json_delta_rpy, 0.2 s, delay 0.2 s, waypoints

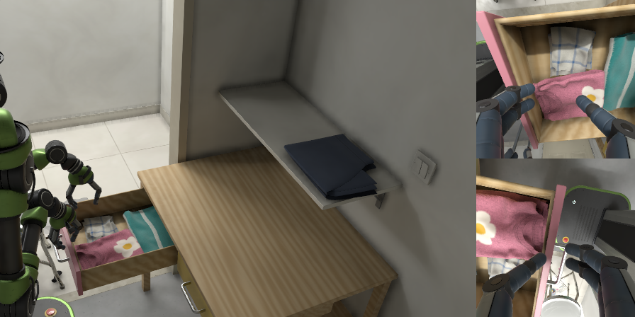R 234 -6 781, 3 1 -100, -96 -27 -4, 25, tips 0 -21 145, 12 21 146, -12 20 147. L 340 163 789, 2 -20 -98, 98 -20 6, 57, tips 0 38 146, 12 -37 147, -12 -37 147. Base. Camera 53 -1356 2104, 43 69 -58, 88 -46 10

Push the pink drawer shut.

{"right": {"position": {"x": -37.8, "y": 22.6, "z": -4.5}, "rotation": {"roll": 1.9, "pitch": -5.8, "yaw": 6.5}, "grip": 0.09, "thumb": {"thumb_x": 0.0, "thumb_y": 7.8, "thumb_z": -0.1}, "index": {"index_x": 0.0, "index_y": -7.7, "index_z": 0.0}, "middle": {"middle_x": 0.0, "middle_y": -7.7, "middle_z": 0.0}}, "left": {"position": {"x": 9.2, "y": 9.8, "z": 7.4}, "rotation": {"roll": 0.8, "pitch": -2.5, "yaw": 2.1}, "thumb": {"thumb_x": 0.0, "thumb_y": 0.2, "thumb_z": 0.0}, "index": {"index_x": 0.0, "index_y": -0.2, "index_z": 0.0}, "middle": {"middle_x": 0.0, "middle_y": 0.0, "middle_z": 0.1}}, "base": {"forward": 0.3, "left": -0.1, "turn_left": 0.0}}
